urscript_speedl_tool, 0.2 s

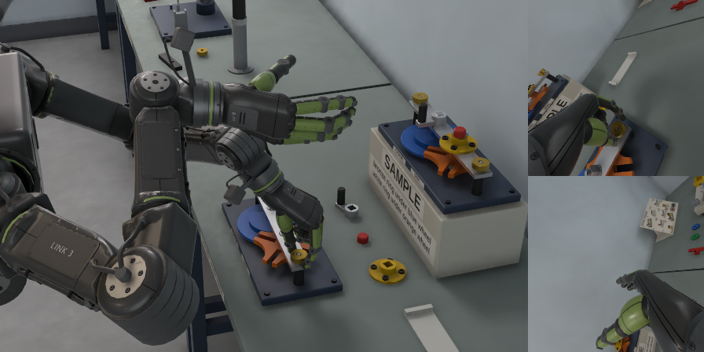R 67 545 1071, 75 -4 66, 65 21 -73, 96, tips 15 -12 123, 21 106 124, 4 106 125, -13 107 122, -28 104 102. L 49 947 1209, 0 100 0, -97 0 25, 7, tips -4 -32 124, 32 -63 125, 6 -44 70, -10 -42 62, -22 -41 56. Base. Camera 1027, -1 54 84, 100 1 0

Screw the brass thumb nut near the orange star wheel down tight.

speedl(in_tool([0.000, 0.000, 0.000, 0.00, 0.00, 0.00]), a=5) # right
rq_move(0) # right
set_thumb([0.000, 0.000, 0.000]) # right
set_index([0.000, 0.000, 0.000]) # right
set_middle([0.000, 0.000, 0.000]) # right
set_ring([0.000, 0.000, 0.000]) # right
set_little([0.000, 0.000, 0.000]) # right
speedl(in_tool([0.000, 0.000, 0.000, 0.00, 0.00, 0.00]), a=5) # left
rq_move(206) # left
set_thumb([0.066, 0.028, -0.001]) # left
set_index([-0.058, -0.025, 0.000]) # left
set_middle([0.000, 0.000, 0.000]) # left
set_ring([0.000, 0.000, 0.000]) # left
set_little([0.000, 0.000, 0.000]) # left
set_base([0.000, 0.000, 0.00])
